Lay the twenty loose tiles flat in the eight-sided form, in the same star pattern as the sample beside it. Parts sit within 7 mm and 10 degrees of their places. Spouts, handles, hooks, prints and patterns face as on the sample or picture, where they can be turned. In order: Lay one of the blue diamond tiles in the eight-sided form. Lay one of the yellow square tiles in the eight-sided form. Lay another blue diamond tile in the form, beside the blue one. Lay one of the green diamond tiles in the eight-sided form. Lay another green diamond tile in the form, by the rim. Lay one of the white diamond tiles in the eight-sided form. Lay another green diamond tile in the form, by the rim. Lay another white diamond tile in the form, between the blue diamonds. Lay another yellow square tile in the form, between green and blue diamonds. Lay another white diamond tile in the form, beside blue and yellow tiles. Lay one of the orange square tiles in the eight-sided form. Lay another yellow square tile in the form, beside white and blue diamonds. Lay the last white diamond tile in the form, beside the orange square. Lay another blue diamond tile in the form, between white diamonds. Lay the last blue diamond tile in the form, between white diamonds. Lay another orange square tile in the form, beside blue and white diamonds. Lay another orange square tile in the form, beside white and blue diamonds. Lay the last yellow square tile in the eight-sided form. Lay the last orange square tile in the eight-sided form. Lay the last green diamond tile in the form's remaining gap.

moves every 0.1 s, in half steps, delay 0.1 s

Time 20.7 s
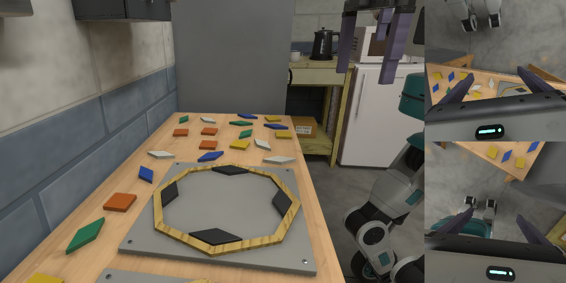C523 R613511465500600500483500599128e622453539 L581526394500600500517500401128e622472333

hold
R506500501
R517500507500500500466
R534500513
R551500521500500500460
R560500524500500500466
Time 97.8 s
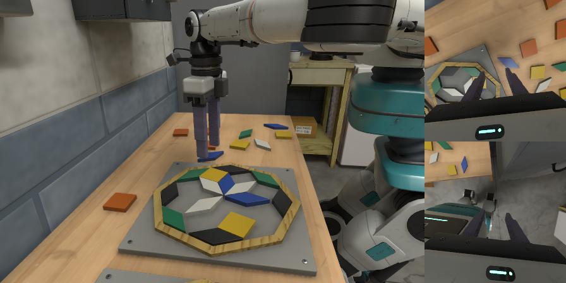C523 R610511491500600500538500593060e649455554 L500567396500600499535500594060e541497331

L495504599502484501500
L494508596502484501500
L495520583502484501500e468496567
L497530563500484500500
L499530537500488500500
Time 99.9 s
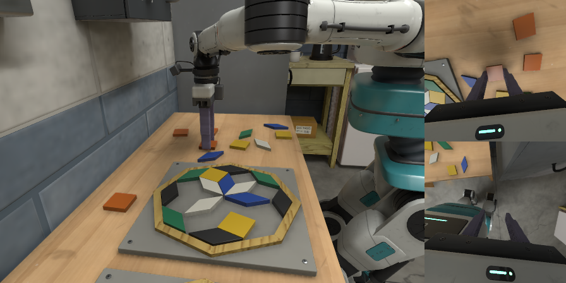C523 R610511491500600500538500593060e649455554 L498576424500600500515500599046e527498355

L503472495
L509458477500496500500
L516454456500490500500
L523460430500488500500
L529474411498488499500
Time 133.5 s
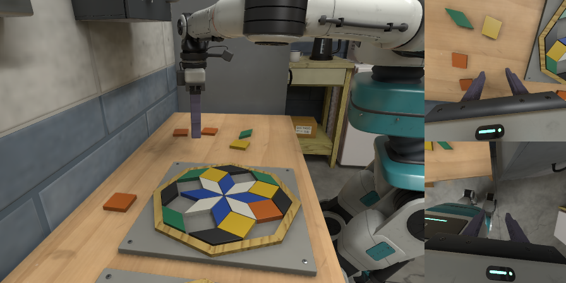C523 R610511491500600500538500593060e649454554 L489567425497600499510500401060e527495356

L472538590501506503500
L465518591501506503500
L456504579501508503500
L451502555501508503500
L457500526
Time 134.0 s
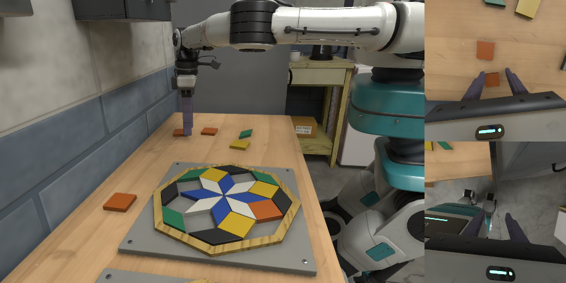C523 R610511491500600500538500593060e649455554 L480574448496600499503499400060e522500383

L467498504502502504500
L481498496
hold
L498500499500502500500
hold
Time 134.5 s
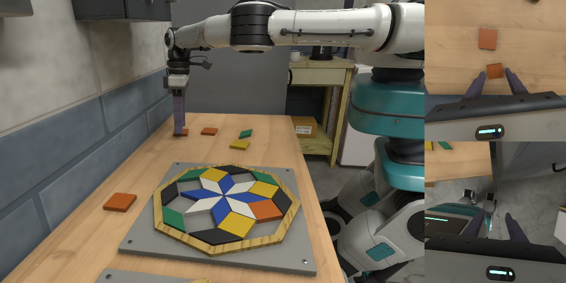C523 R610511491500600500538500593060e649455554 L475574449495600500502500400060e523501389

hold
L500506500
L500512500500500500494
L500512500
L500506500
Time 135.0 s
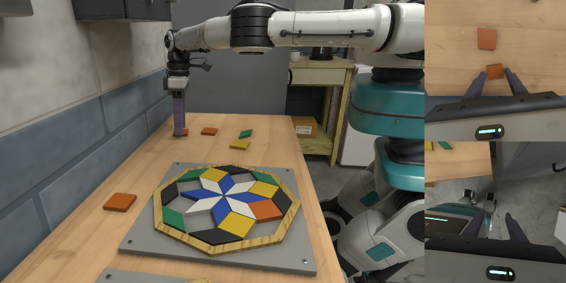C523 R610511491500600500538500593060e649455554 L475576449495600500501500400060e523501390

L500502500
L500500500500500500487
hold
hold
hold
L503490499
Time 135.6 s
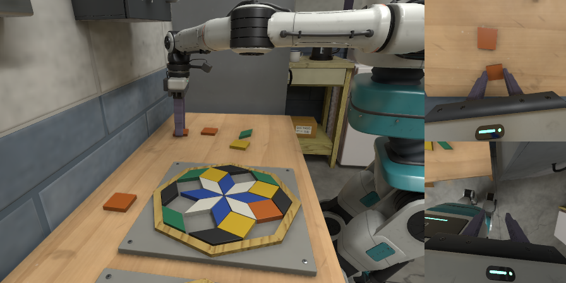C523 R610511491500600500538500593060e649455554 L475576450495600500501500400046e523502390

L511480497
L535482488500498500500
L560488477500496500500
L568478459500494500500
L564462443500492500500
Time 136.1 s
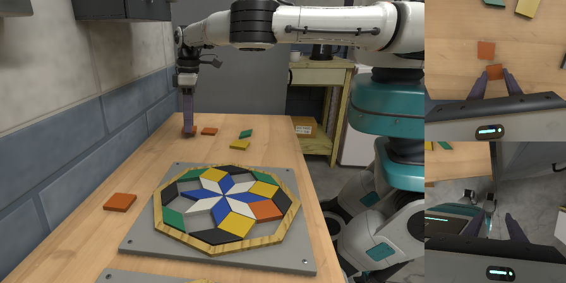C523 R610511491500600500538500593060e649455554 L484572446495600500503500400046e522499382

L554460428500492500500
L544470417499494497500
L532484407499494497500
L522494399499492497500e529494411
L511498395499492497500
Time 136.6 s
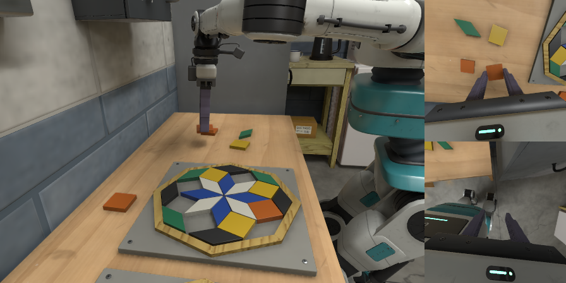C523 R610511491500600500538500593060e649455554 L496565424494600500509500400046e527495357

L504500395498494499500
L498502397498494499500
L494500399498492499500
L490500399498492499500
L487500397500494500500
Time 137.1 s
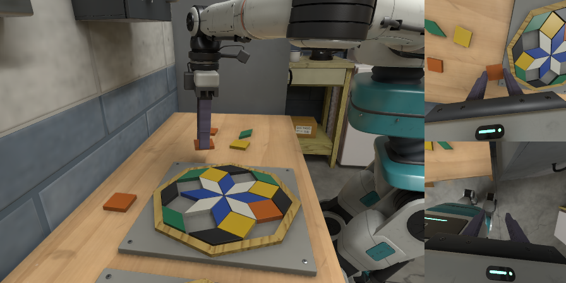C523 R610511491500600500538500593060e649455554 L496565396495600499516500401046e538496335

L482502397500494500500
L482504401498492499500
L483510415498492499500
L485516431500494500500
L490520454500494500500
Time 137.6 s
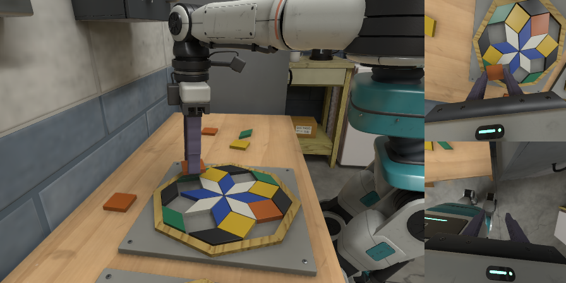C523 R610511491500600500538500593060e649455554 L491566371495600499523500403046e550499322

L494518475
L498512492497498501500
hold
hold
hold
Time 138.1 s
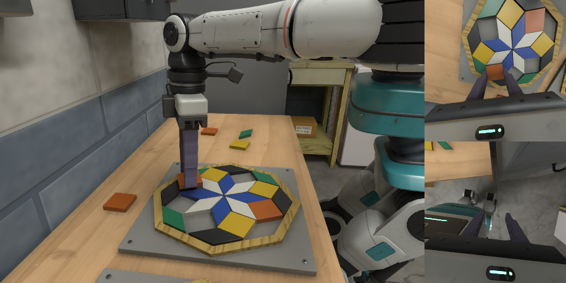C523 R610511491500600500538500593060e649455554 L490570366495600498525500403046e552500320

L499502502
L499508502
L500512500
L500512500
L500508500
L500504500500500500505
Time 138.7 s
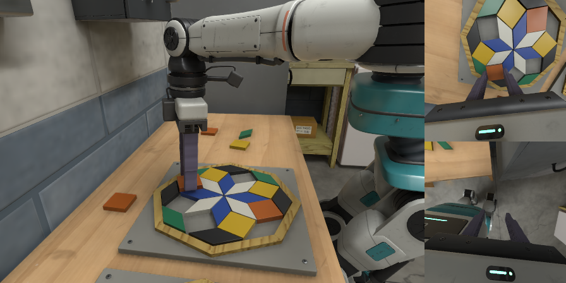C523 R610511491500600500538500593060e649455554 L490572366495600498525500403046e552501320

hold
hold
hold
hold
hold
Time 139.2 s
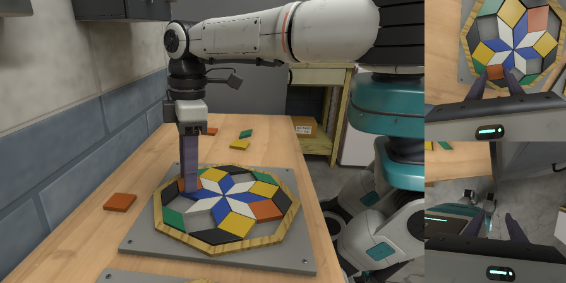C523 R610511491500600500538500593060e649455554 L490572366495600498525500403051e552501320

hold
hold
L500490504
L502480513500498500503
L503480539500488500500e484484516
L505486566501478498506
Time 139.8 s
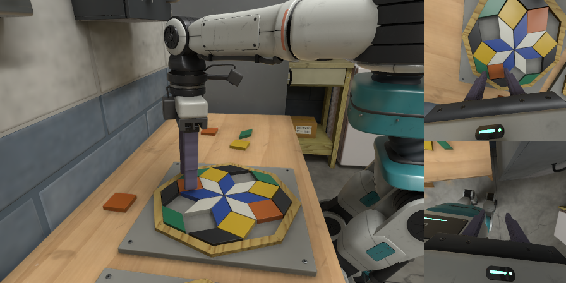C523 R610511491500600500538500593060e649455554 L490570367495600498526500403051e552501320

L508492586501470498500
L509496598501466498503
L509498603501466498500
L509500603501466498500
L509502603503464499500
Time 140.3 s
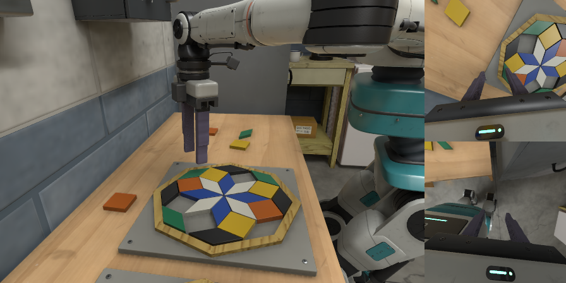C523 R610511491500600500538500593060e649454554 L492568390497600498550500414060e540497332

L509500603503464499500
L509500603503466499500e461488574
L511500604503466499500
L509500603502466501500
L510500601503466499500
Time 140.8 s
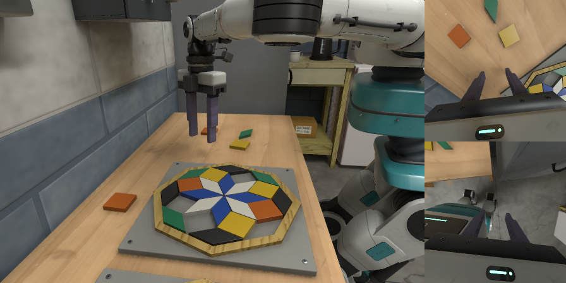C523 R610511491500600500538500593060e649454554 L495568419499600498576500435060e528495352

L510502601503464499500
L509506598503464499500
L507516587502466501500
L506524569502468501500
L505526542503474499500
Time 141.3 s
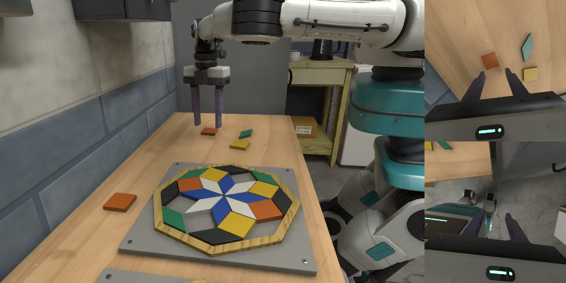C523 R610511491500600500538500593060e649454554 L497570445500600499593500463060e523496375

L502522520502482501500
L499512506502492501500
L499504502
hold
L500500500500500500500
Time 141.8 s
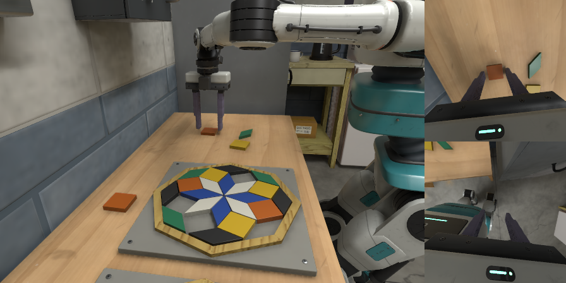C523 R610511491500600500538500593060e649454554 L498574451500600500597500477060e522499381

hold
hold
L498506499
L498512499500500500494
L501510498
L500506500
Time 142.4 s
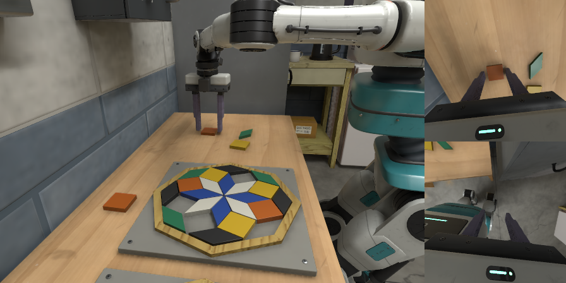C523 R610511491500600500538500593060e649454554 L498576451500600500597500477060e522499381

hold
hold
L502500501500500500490
hold
L500500500
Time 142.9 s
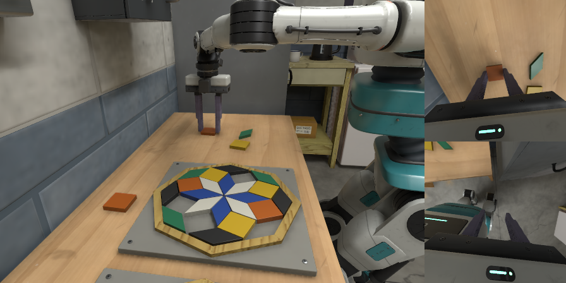C523 R610511491500600500538500593060e649454554 L498576451500600500597500477045e522500381

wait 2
L501488498
L501472494
L506458478500494500500
L511452458500488500500e505470452
L516460433500486500500e509472429
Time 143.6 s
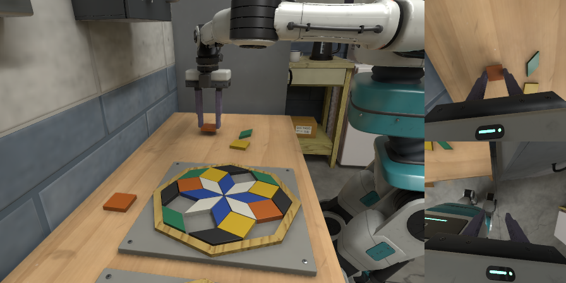C523 R610511491500600500538500593060e649454554 L498571449500600500598500478046e523497378

L523472414500486500500e515482411
L526488404500484500500e521492406
L526496404498484499500
L525500403499484497500
L526500401499484497500
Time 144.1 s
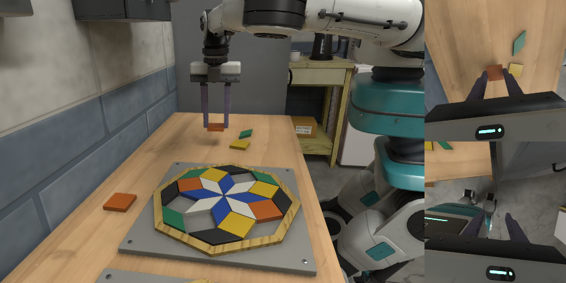C523 R610511491500600500538500593060e649455554 L504565427499600500600501492046e528493355

L526500401498484499500
L527500402498486499500
L526500404498486499500
L525500403498484499500
L525502403500484500500
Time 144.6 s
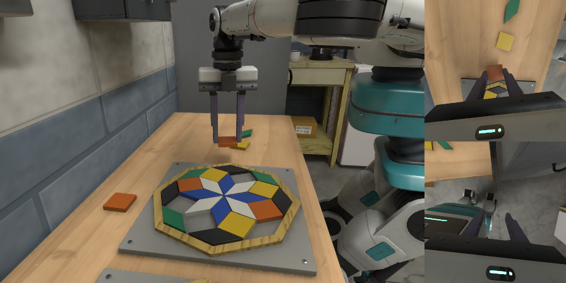C523 R610511491500600500538500593060e649455554 L512565400500600500600500507046e541496331

L525504406500484500500
L522510415498484499500
L517516431498486499500
L512520456499488497500
L506520478498492499500
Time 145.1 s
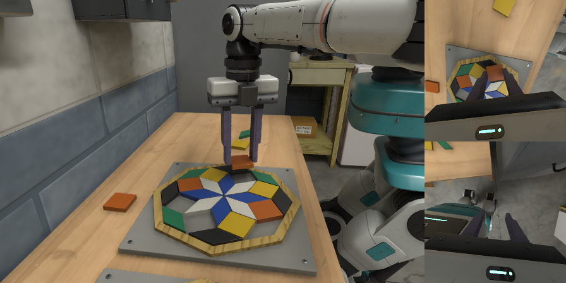C523 R610511491500600500538500593060e649455554 L518567377499600500598501521046e561501314

L502512492498496499500
hold
L500500500
hold
hold
L500504500
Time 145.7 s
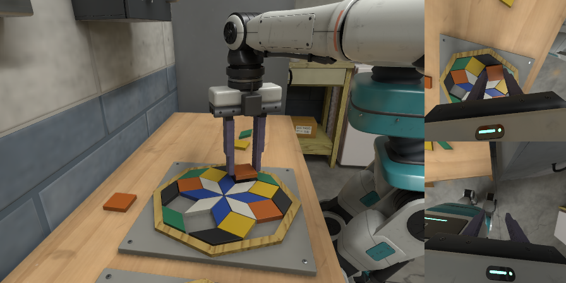C523 R610511491500600500538500593060e649455554 L519570374500600500597500525046e563502313

L501508498
L501510498
L500512500
hold
L500504500500500500505
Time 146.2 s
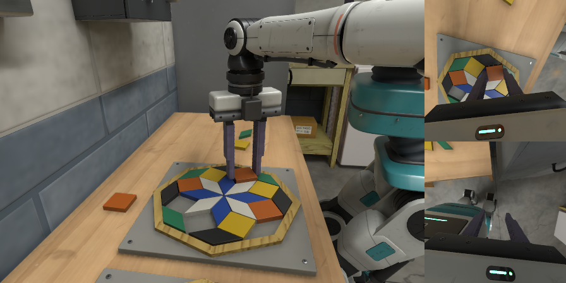C523 R610511491500600500538500593060e649455554 L519572373500600500597500525046e563502313

hold
hold
hold
hold
hold
L499488502
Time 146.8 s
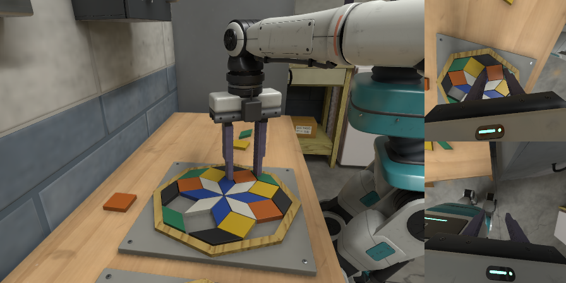C523 R610511491500600500538500593060e649455554 L519572373500600500597500525051e563502313

L500478512500502500503
L501478538500510500500
L504484565500520500506
L503490585500528500500e435480547
L503494597500532500509e427478557
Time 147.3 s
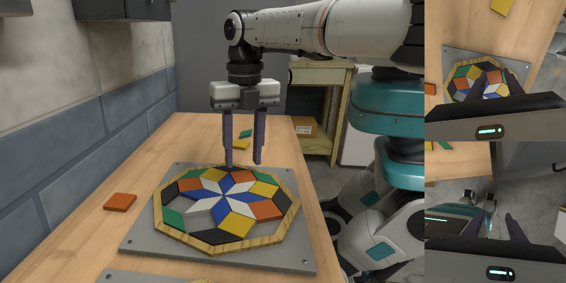C523 R610511491500600500538500593060e649455554 L519568381500600500598500518051e557501316

L503496602500532500500e426476570
L505502603502532501500
L503502602502532501500
L504506600503534499500
L503520585500534500500
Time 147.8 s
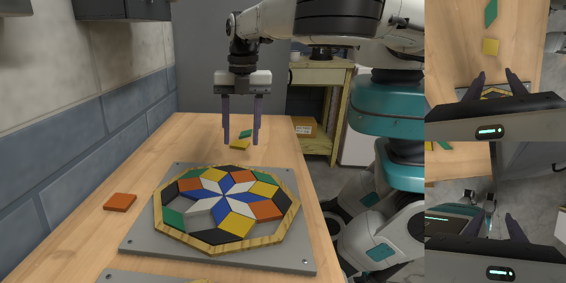C523 R610511491500600500538500593060e649455554 L520567408500600499599500487060e538495336

L503528567502530501500
L502528540502524501500
L502524517503518499500
L501514505
hold
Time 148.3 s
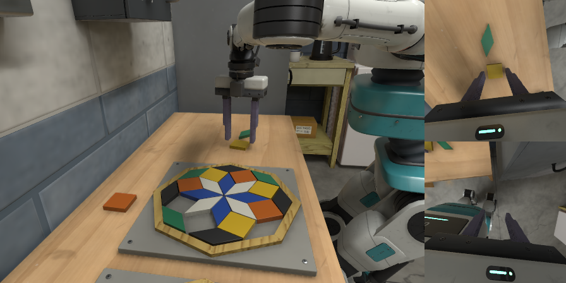C523 R610511491500600500538500593060e649455554 L521574423500600500593500463060e529497350

hold
L500506500
L500512500500500500494
L500510500
L500506500
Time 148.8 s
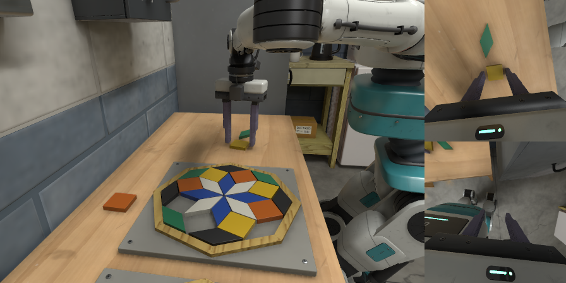C523 R610511491500600500538500593060e649455554 L521576424500600500592500462060e529497350

hold
hold
L500500500500500500489
hold
hold
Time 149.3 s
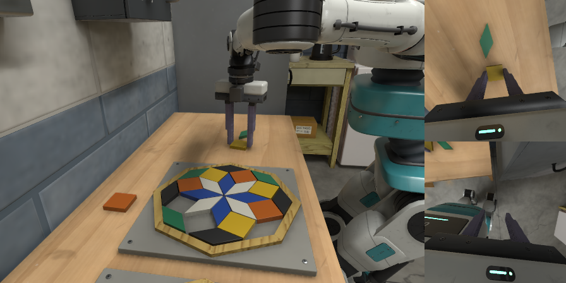C523 R610511491500600500538500593060e649455554 L521576424500600500592500462045e529498350

hold
L498488499
L498472496
L491458481500502500500
L482454459
L472460437500504500500
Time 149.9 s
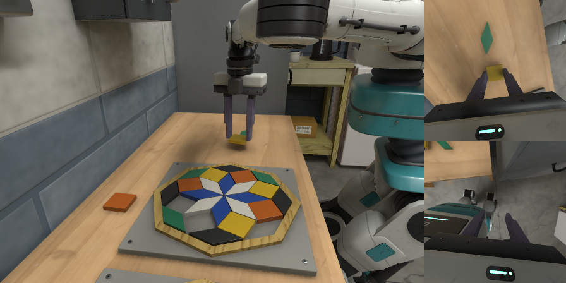C523 R610511491500600500538500593060e649455554 L519570421500600500592500461045e530496348

L464474419500506500500
L460486411
L461496409498504499500
L462500408497504501500
L459502408499504502500e541506454
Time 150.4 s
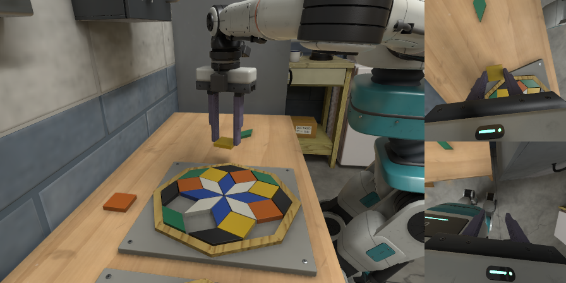C523 R610511491500600500538500593060e649455554 L509565398500600500590500457045e541497332

L459500408499504502500e539504461
L459500408498504499500e536504466
L459500408498504499500
L459498408499504502500
L461502409499506502500
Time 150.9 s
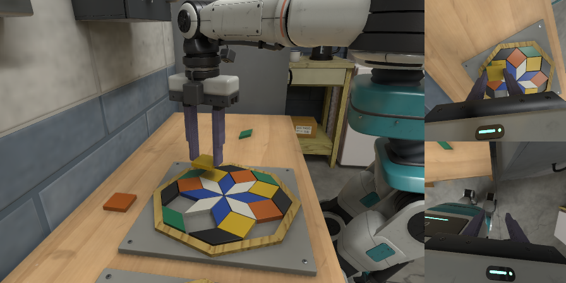C523 R610511491500600500538500593060e649456554 L498565373500600500589500454045e551499321

L461504412
L465512421497504501500
L472518437497504501500
L482520459500504500500
L490518478
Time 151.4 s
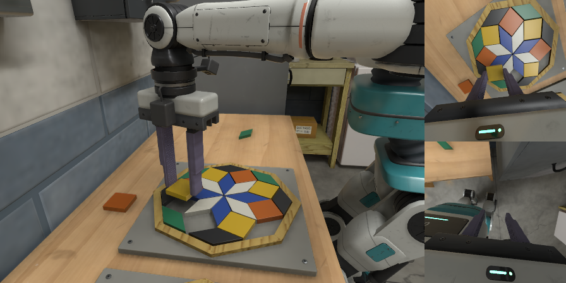C523 R610511491500600500538500593060e649455554 L489568352500600500587500450045e555501318

hold
hold
L499500502499500502500
hold
hold
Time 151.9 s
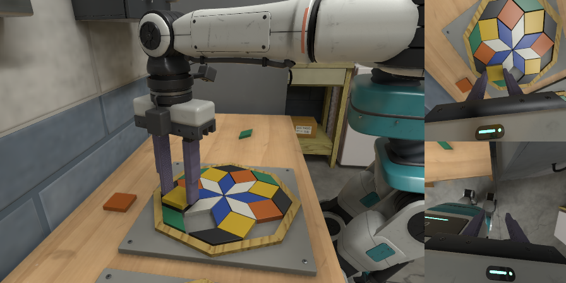C523 R610511491500600500538500593060e649455554 L488569351500600500586500450045e556501317

L500504500
L500508500
L500510500
L500510500
L502508501
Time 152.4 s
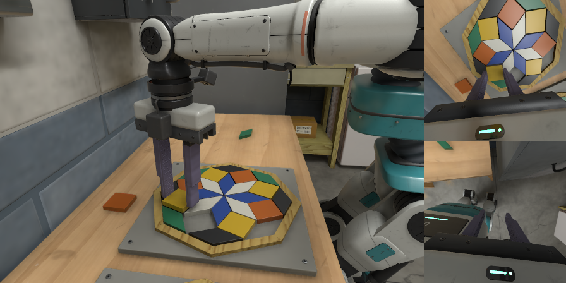C523 R610511491500600500538500593060e649455554 L488571351500600500586500450045e556502317

L502504501500500500505
L500502500
hold
hold
hold
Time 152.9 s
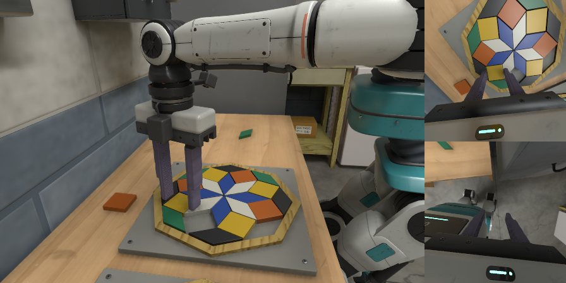C523 R610511491500600500538500593060e649455554 L488572351500600500586500450050e556502317

hold
L495488501
L485480503
L460480509500492500500
L432488513500482500503
L408496518500474500500e428482567
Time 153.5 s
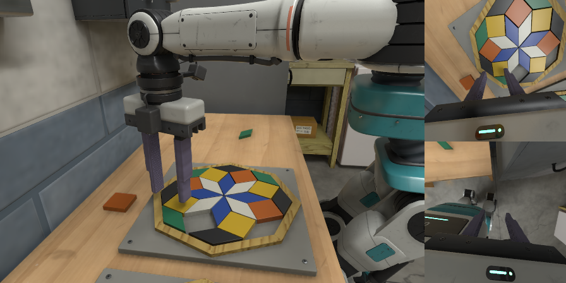C523 R610511491500600500538500593060e649455554 L482569352500600500588500453050e552501320

L399502517500472500504
L409510516499472502500
L429524514499472502500
L454528508499478502500
L476524502499486502500
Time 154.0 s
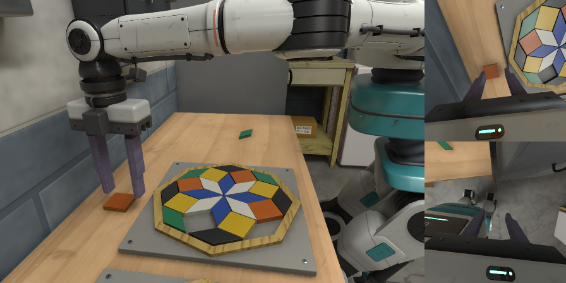C523 R610511491500600500538500593060e649455554 L460572356501600501597499477054e534499340

L491514499499492502500
hold
hold
hold
L500506500
L500512500
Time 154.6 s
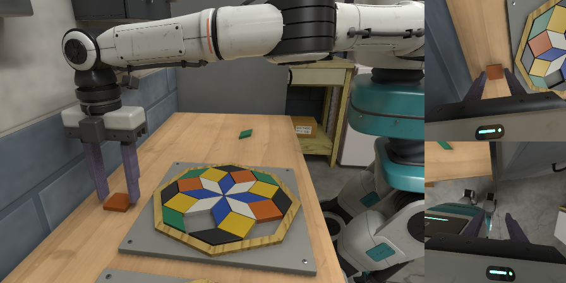C523 R610511491500600500538500593060e649455554 L458574357500600500598500482054e532501344

L500510500
L500506500
hold
hold
L500500500500500500489
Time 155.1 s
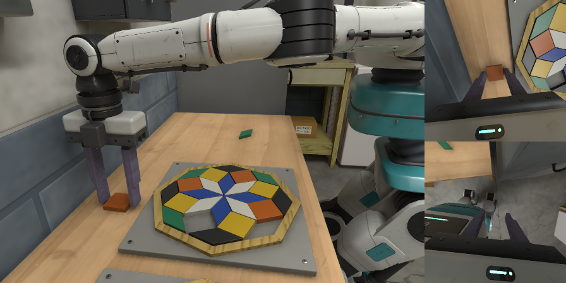C523 R610511491500600500538500593060e649455554 L458576357500600500598500482054e532502344

hold
hold
hold
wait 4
L500488500
L504476498
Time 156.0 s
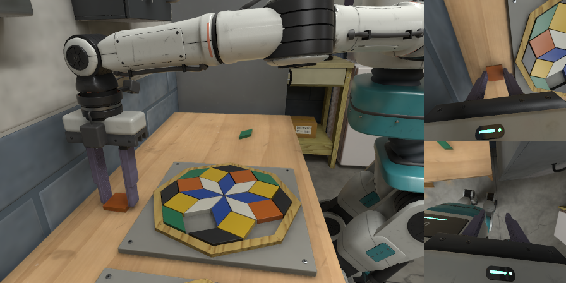C523 R610511491500600500538500593060e649455554 L458576357500600500598500482046e532502344

L519464491500494500500
L539460481500486500500
L560466473500480500500
L574478465500478500500
L582490463500478500500
